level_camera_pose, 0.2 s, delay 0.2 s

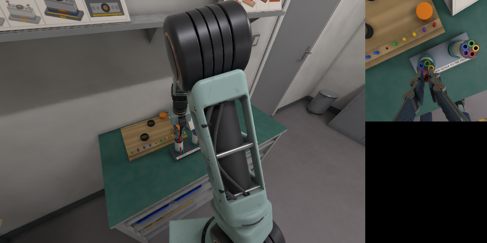R -19 562 489, -4 100 9, 95 1 32, 11. Base. Camera 735, 0 69 72, 100 0 0
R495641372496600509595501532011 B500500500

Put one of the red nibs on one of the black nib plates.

R495641372496600509595501532007
